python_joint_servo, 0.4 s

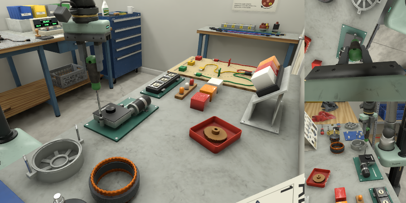R joints -50 4 -3 89 0 86 -68, 334 313 226, 0 0 -100, -91 -41 0, 31. Torso joints 365. Base. Camera 784 -44 415, -50 72 -48, 82 57 0
arm.servo_j([-0.870, 0.078, -0.056, 1.557, 0.004, 1.504, -1.180])
arm.gripper.move(0.031)
torso.move(0.365)
base.move(0.000, 0.000, 0.000)

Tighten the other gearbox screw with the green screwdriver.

arm.servo_j([-0.891, 0.080, -0.071, 1.562, 0.003, 1.502, -0.249])
arm.gripper.move(0.022)
